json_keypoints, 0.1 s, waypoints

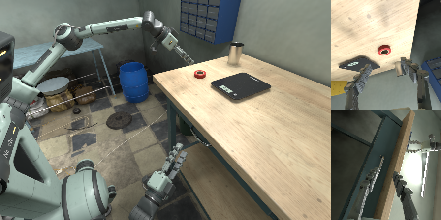R 609 -173 49, 84 49 22, -31 12 94, 45. L 826 148 264, 70 -8 -71, 17 98 6, 86. Camera 410 -497 562, 32 71 -63, 90 -44 -4
{"right": {"points": [507.8, -232.0, 22.6, 619.1, -176.7, 18.3, 598.9, -168.9, 79.1]}, "left": {"points": [741.9, 156.8, 349.5, 834.9, 200.0, 267.7, 817.3, 95.7, 261.3]}}

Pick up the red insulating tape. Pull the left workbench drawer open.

{"right": {"points": [528.8, -222.1, -5.3, 641.9, -170.9, 1.7, 618.3, -167.7, 61.7]}, "left": {"points": [760.0, 157.3, 336.4, 853.7, 200.0, 255.1, 836.7, 95.5, 249.9]}}
